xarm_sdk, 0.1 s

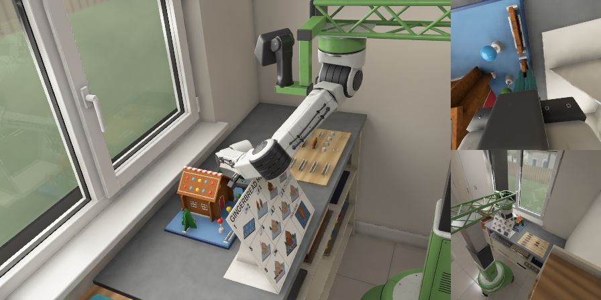R 637 114 45, -5 0 -100, -100 -1 5, 5. Base. Camera 37 1234 1052, 45 -73 -52, -88 -46 -11
arm.set_servo_cartesian([637.5, 114.4, 45.1, 177.4, 0.1, -89.4])
arm.set_gripper_position(42)
base.move(0.0, 0.0, 0.0)

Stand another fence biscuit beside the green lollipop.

arm.set_servo_cartesian([637.8, 114.8, 40.8, 177.4, 0.1, -89.4])
arm.set_gripper_position(4)
base.move(0.1, 0.0, 0.0)
